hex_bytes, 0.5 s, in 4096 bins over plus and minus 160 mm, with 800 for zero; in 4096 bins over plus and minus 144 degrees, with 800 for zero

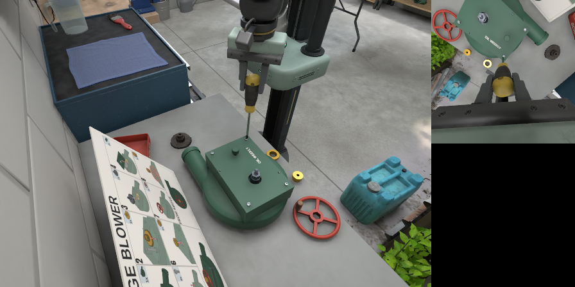R 79 336 483, 0 100 -1, -95 1 31, 32. Camera 629, -1 74 67, 100 2 0

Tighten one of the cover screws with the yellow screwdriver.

8018068098067FB473FFB
